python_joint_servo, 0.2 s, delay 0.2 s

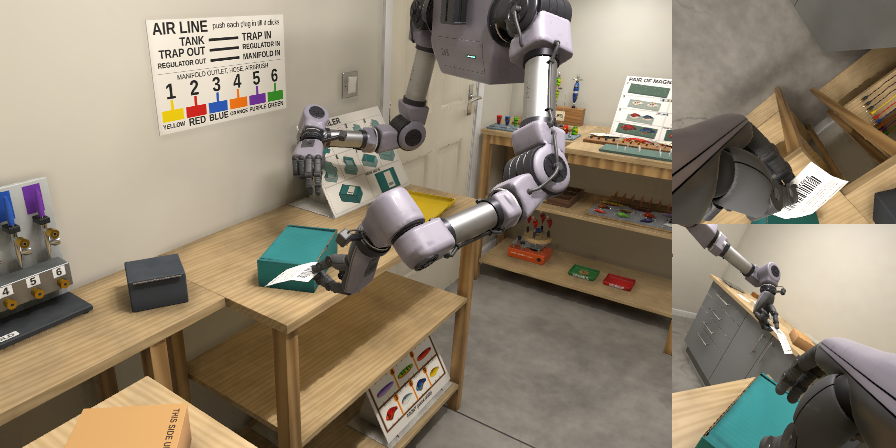R joints 1 9 97 -116 75 114, 425 -73 172, 9 37 -92, 41 83 37, 43, tips 15 18 125, 23 76 126, 5 76 125, -11 40 66, -27 37 59. L joints 17 34 63 -109 77 -80, 547 330 153, 49 -83 -26, 17 -20 97, 0, tips 15 -43 124, 21 -54 125, 5 -53 125, -12 -42 56, -28 -39 51. Torso joints 776. Base. Camera 827 1238 638, -30 -87 -38, -94 33 0
right.servo_j([0.017, 0.155, 1.691, -2.025, 1.309, 1.993])
right.gripper.move(0.043)
right.move_thumb(0.015, 0.018, 0.125)
right.move_index(0.023, 0.076, 0.126)
right.move_middle(0.005, 0.076, 0.125)
right.move_ring(-0.011, 0.040, 0.066)
right.move_little(-0.027, 0.037, 0.059)
left.servo_j([0.290, 0.595, 1.097, -1.904, 1.350, -1.388])
left.gripper.move(0.000)
left.move_thumb(0.015, -0.043, 0.124)
left.move_index(0.021, -0.054, 0.125)
left.move_middle(0.005, -0.053, 0.125)
left.move_ring(-0.012, -0.042, 0.056)
left.move_little(-0.028, -0.039, 0.051)
torso.move(0.776)
base.move(0.000, 0.000, 0.000)

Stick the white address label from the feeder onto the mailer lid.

right.servo_j([0.016, 0.155, 1.690, -2.022, 1.307, 1.992])
right.gripper.move(0.044)
right.move_index(0.023, 0.076, 0.125)
left.servo_j([0.290, 0.594, 1.096, -1.904, 1.350, -1.390])
left.move_thumb(0.016, -0.057, 0.119)
left.move_index(0.020, -0.045, 0.122)
left.move_middle(0.005, -0.047, 0.122)
left.move_ring(-0.011, -0.041, 0.057)
left.move_little(-0.027, -0.040, 0.051)
base.move(-0.024, -0.077, 0.169)
